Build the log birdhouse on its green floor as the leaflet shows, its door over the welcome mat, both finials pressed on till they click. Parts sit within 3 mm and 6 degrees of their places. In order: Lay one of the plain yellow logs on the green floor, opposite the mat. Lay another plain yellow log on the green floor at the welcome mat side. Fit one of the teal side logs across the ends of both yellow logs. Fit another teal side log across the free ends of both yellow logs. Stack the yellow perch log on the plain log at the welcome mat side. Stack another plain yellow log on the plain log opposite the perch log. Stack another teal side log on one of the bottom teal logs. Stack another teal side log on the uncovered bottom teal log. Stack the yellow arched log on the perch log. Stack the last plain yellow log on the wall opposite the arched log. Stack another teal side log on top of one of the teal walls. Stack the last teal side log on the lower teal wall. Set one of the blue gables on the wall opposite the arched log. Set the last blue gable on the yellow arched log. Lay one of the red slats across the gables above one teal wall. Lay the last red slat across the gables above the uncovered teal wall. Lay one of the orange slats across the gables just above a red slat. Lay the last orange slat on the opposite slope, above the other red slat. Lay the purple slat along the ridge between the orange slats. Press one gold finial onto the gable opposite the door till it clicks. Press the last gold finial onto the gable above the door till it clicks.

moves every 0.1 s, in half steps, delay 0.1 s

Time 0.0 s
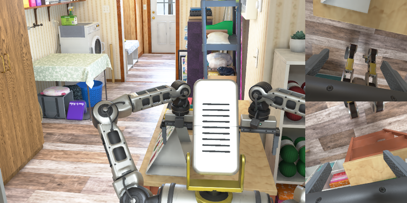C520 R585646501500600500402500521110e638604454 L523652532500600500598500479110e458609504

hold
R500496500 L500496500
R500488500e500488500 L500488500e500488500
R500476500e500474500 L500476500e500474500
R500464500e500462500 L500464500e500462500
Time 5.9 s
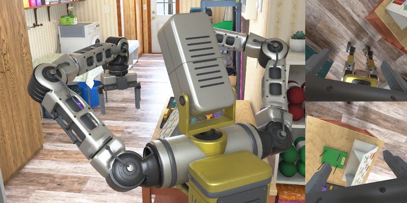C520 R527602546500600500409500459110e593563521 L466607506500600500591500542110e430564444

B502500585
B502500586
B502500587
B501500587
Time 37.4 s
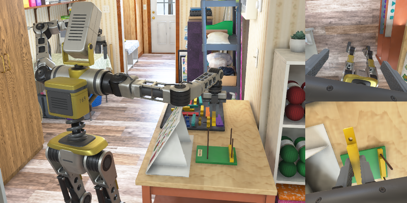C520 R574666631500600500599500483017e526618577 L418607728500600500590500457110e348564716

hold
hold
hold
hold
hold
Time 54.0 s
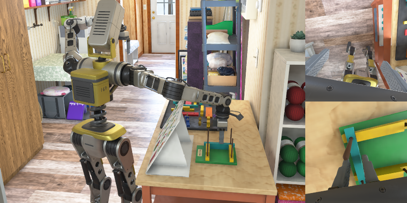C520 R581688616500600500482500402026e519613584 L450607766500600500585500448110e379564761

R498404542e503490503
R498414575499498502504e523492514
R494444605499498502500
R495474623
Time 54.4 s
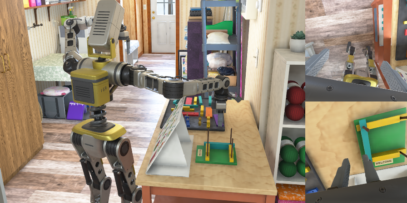C520 R580670630500600500483500402030e523612586 L450607766500600500585500448110e379564761

R495494630
R492500631
R489504632
R488506631500498500500
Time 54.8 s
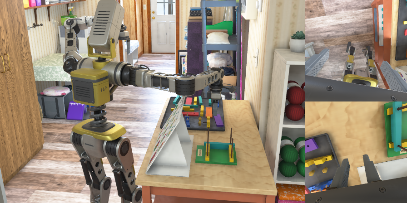C520 R579670658500600500483500402030e538613599 L450607766500600500585500448110e379564761

R486512628
R485516628
R483518627
R481522626503498499500
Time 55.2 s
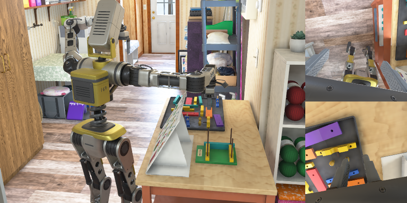C520 R575673686500600499483499401030e550616619 L450607766500600500585500448110e379564761

R481524626e537508606
R478524627
R476522626
R475526624
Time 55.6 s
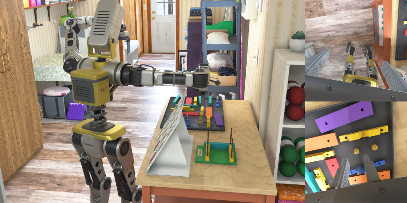C520 R571678713500600500484500401030e556618642 L450607766500600500585500448110e379564761

R475524624500498500500
R473524625
R469522623
R469520619
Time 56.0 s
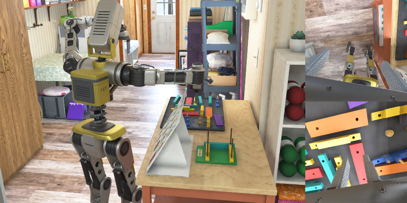C520 R565683739500600499485499401030e553622669 L450607766500600500585500448110e379564761

R473514603
R479510584
R487506559
R491504537
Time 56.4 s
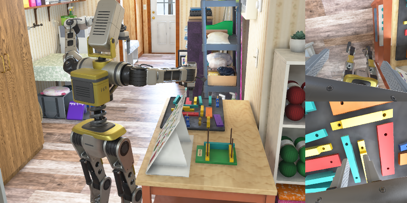C520 R560686758500600499485499401030e544623688 L450607766500600500585500448110e379564761

R497500518
hold
hold
hold
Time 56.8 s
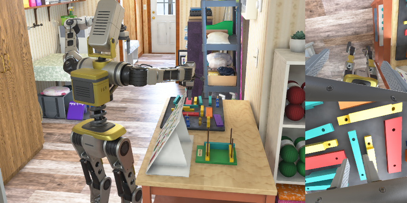C520 R559686760500600500485500401030e543624690 L450607766500600500585500448110e379564761

hold
R491534501
R482562501
R485564500
R496544500
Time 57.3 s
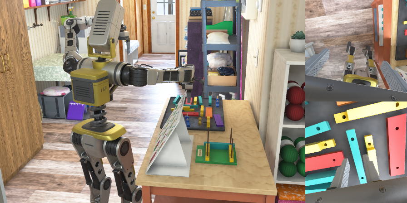C520 R557694760500600500485500401030e542628691 L450607766500600500585500448110e379564761

R500528500
R500516500
R500508500
hold
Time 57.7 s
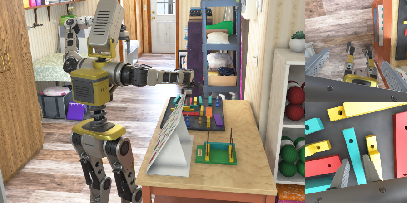C520 R557700760500600500485500401030e541630692 L450607766500600500585500448110e379564761

hold
R500500500500500500470
hold
hold
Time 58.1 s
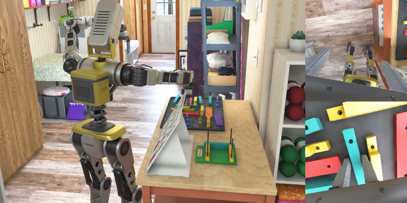C520 R557700760500600500485500401017e541630692 L450607766500600500585500448110e379564761

hold
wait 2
R500474500
R499446497
R506424481
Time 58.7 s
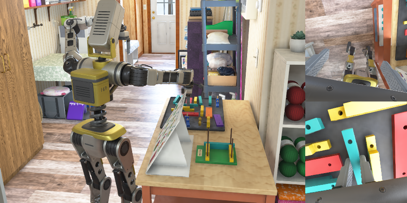C520 R557694760500600500485500401017e542628691 L450607766500600500585500448110e379564761

R514418456
R524434419
R532458390499502502500
R536478374
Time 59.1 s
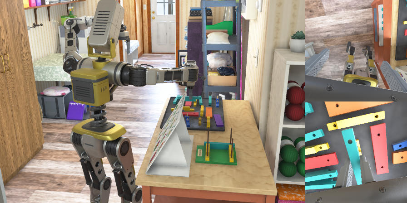C520 R561681745500600500484500401017e552621673 L450607766500600500585500448110e379564761

R536484370
R534486369
R532484368
R530482368
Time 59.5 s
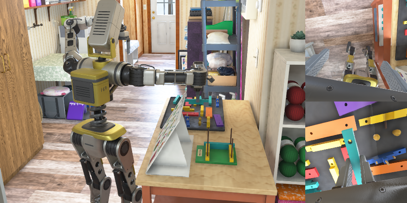C520 R569677717500600500484500401017e556619646 L450607766500600500585500448110e379564761

R528480369
R524478367
R521476368500502500500
R519476369
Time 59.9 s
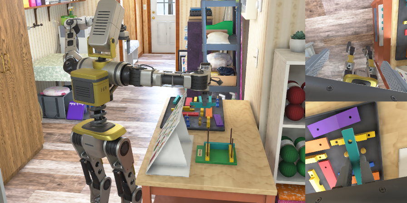C520 R574672689500600501484501401017e551616621 L450607766500600500585500448110e379564761

R517478369
R515480368e442490405
R513482367e436494413
R509484367e432498423
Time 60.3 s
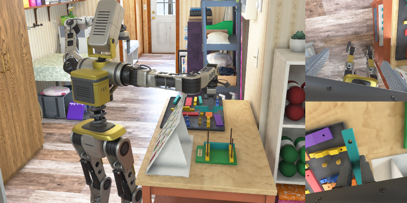C520 R577668661500600501483501401017e538613600 L450607766500600500585500448110e379564761

R507488367497502501500e429498430
R505492366e426498437
R503496365e429498447
R499498366e428498453
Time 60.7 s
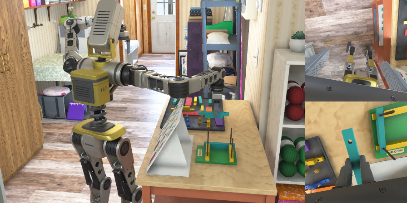C520 R578666632500600500482500402017e523613586 L450607766500600500585500448110e379564761

R496500367e433498462
R496500367e439500469
R495500370e447500476 Le500494500
R492500387e459500483
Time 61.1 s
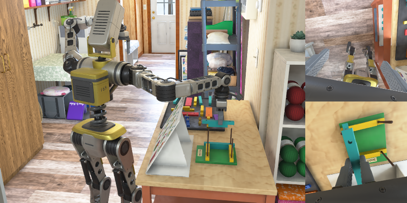C520 R578666604500600500482500402017e510613579 L450607766500600500585500448110e378563761

R492500408
R495498438
R497498460500502500500
R499500482
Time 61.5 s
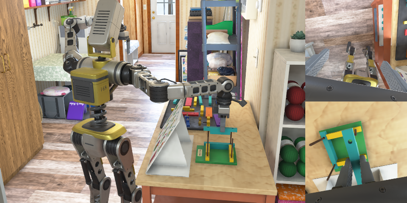C520 R576666589500600500482500402017e505613578 L450607766500600500585500448110e378563761

R500500494
hold
hold
hold
Re497484501
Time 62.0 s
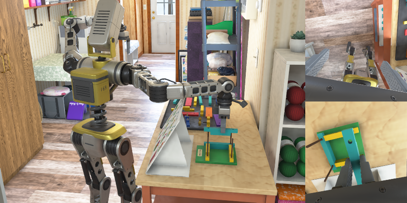C520 R576666588500600500482500402017e505612578 L450607766500600500585500448110e378563761

Re497472501
Re501468503
hold
hold
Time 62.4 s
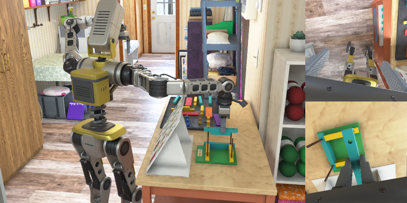C520 R576666588499600500482500402017e505607578 L450607766500600500585500448110e379564761

hold
hold
R500526500
R502548501
R502548501
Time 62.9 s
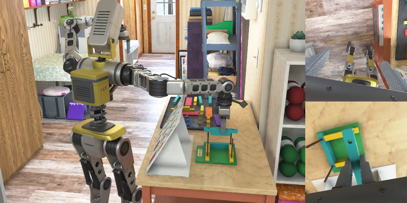C520 R576669588499600500482500402017e506608578 L450607766500600500585500448110e379564761

R501536498
R498544499
R500560500
R500572500
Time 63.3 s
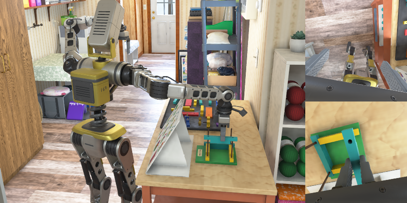C520 R576679588500600500482500402017e507611578 L450607766500600500585500448110e379564761

R500574500e510528502
R500566500e507528503 Le498500499
R500554500e511520505
R500536500e507512503
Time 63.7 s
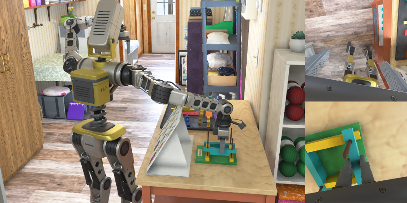C520 R576694588500600500482500402017e509616579 L450607766500600500585500448110e378564761

R500518500
R500506500
hold
hold
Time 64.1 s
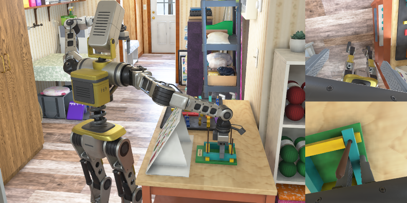C520 R576698588500600500482500402017e510617579 L450607766500600500585500448110e379564761

R500500500500500500510
R500500500500500500509
hold
hold
R500496500
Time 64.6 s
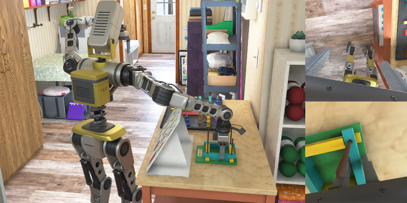C520 R576698588500600500482500402026e510617579 L450607766500600500585500448110e379564761

R500476500
R500452500500498500500
R498424506500486500500
R500406515500474500500e483470495
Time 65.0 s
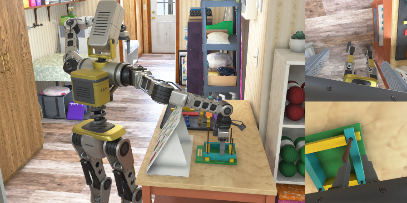C520 R576688589500600500486500401026e508613579 L450607766500600500585500448110e379564761

R502402542500464500500e492474499
R504414571500458500508e509482504
R504444601500454500500
R505474621500454500500
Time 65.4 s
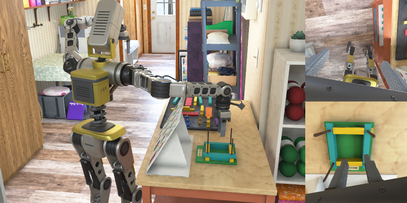C520 R577671602501600500515500401034e509608579 L450607766500600500585500448110e379563761

R504494629499456502500
R505500630499456502500e560510529
R506506628502456501500
R506510628502456501500
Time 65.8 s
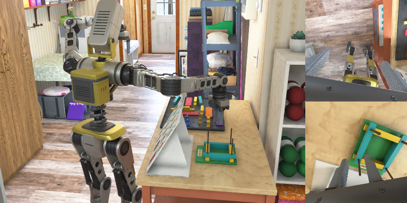C520 R578670630500600500546500411034e522609585 L450607766500600500585500448110e379564761

R505518625500456500500
R505524625500456500500
R503528624502456501500
R504532623502456501500
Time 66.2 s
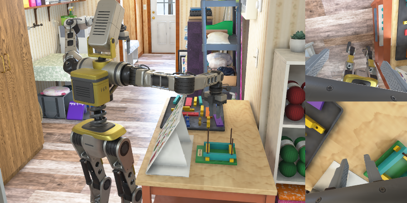C520 R579675657500600499572500431034e537611599 L450607766500600500585500448110e379564761

R506534623501456498500
R506534623501456498500
R504532623500456500500
R505528619500458500500
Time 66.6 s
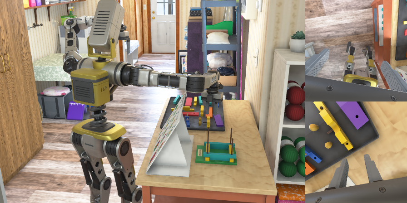C520 R580682683500600499591500458034e550617618 L450607766500600500585500448110e379564761

R504522606503464499500e531516588
R503516583503470499500
R503506557501480498500
R502504538500488500500
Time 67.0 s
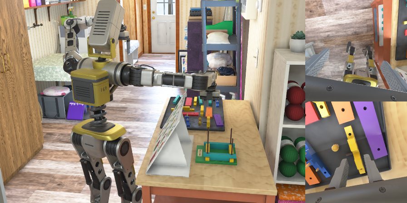C520 R580686701500600500598500480034e555620635 L450607766500600500585500448110e379564761

R503500519
hold
hold
R500500500501498498500
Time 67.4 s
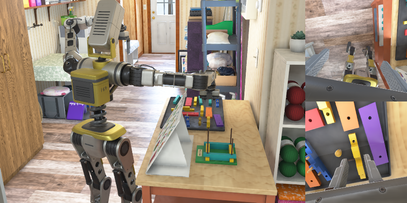C520 R581686704500600500598500482034e555620637 L450607766500600500585500448110e379564761

hold
R498500499500500500500
R498506499
R500532500
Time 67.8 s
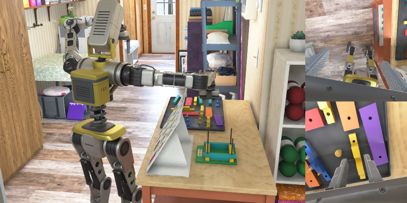C520 R581686704500600500598500482034e555620637 L450607766500600500585500448110e379564761

R502560501500498500500
R500562500
R500544500
R500526500
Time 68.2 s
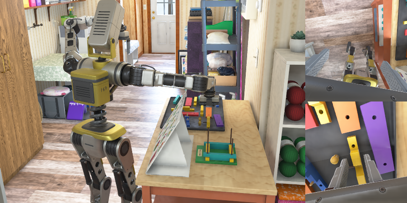C520 R581697704500600500599500483034e555624639 L450607766500600500585500448110e379564761

R500516500
R500508500
hold
hold
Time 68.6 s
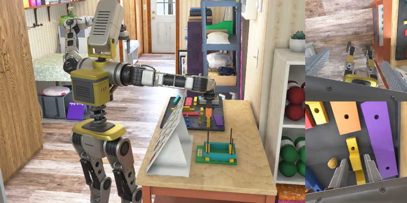C520 R581700704500600500599500483034e555624640 L450607766500600500585500448110e379564761

R500500500500500500466
hold
hold
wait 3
R500476500
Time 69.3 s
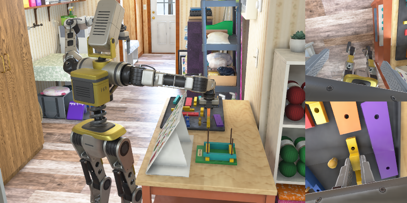C520 R581700704500600500599500483017e555624640 L450607766500600500585500448110e379564761

R501448498
R501422487
R499412470
R502418436
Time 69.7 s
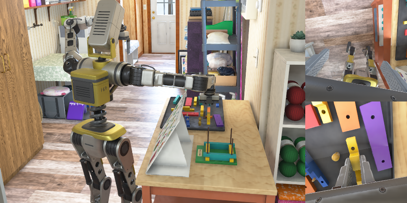C520 R581688702501600500599500483017e555620634 L450607766500600500585500448110e379564761

R503432404
R502444384
R500452379
R499458376
